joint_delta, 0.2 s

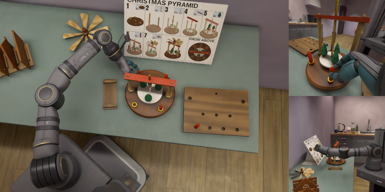R joints 36 94 -91 55 43 91 146, 114 -509 84, -43 -45 -78, -72 69 0, 7, tips 14 26 104, 14 53 105, 6 37 53. Torso joints 594. Base. Camera -192 -213 1192, 18 -20 -96, -76 -65 -1

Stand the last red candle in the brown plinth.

R485467484514479518475515t499489500i499511500m500500506 B500500500
